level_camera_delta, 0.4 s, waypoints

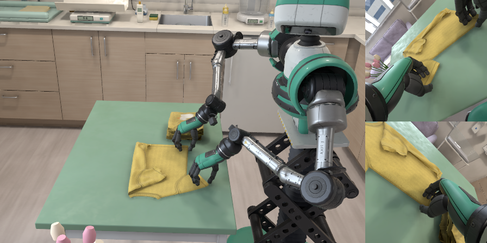R 32 834 1390, -4 100 0, -100 -4 -5, 24, tips 15 28 124, 21 66 125, 4 67 125, -12 67 121, -28 68 109. L 96 834 1176, -3 100 0, 100 3 -9, 26, tips 15 -26 124, 21 -67 125, 4 -67 125, -12 -66 122, -28 -68 109. Base. Camera 850, 1 46 89, 100 -3 0

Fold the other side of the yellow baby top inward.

R495502500500500500493t500504500i500496500m500496500r500496500l500496500 L495503501500500500474t503468488i499515495m500508498r500504500l500505500 B500500500
